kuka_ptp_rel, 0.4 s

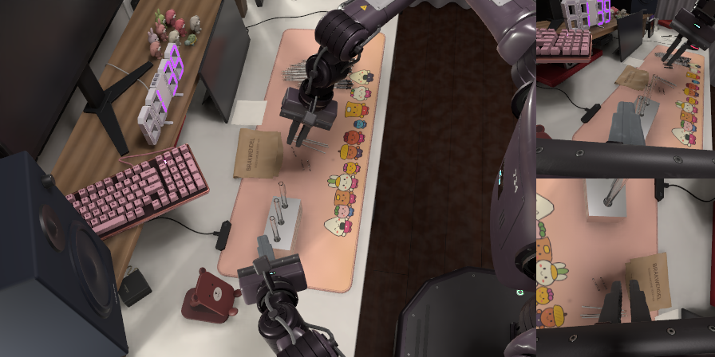R joints 109 55 -108 111 -64 -2 51, 536 -192 889, 36 17 -92, 93 4 37, 10. L joints 96 69 -114 114 -5 17 -103, 536 92 934, 41 -85 -34, -90 -43 0, 0. Torso joints 620. Base. Camera 309 517 1837, 23 -52 -82, -97 -22 -13

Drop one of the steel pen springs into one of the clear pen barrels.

R: PTP_REL {A1 -4.29, A2 -16.72, A3 -9.82, A4 -24.84, A5 -6.19, A6 14.21, A7 -29.38}
R: GRIP(9.8)
L: PTP_REL {A1 0.06, A2 0.16, A3 0.00, A4 0.26, A5 -0.05, A6 -0.12, A7 -0.06}
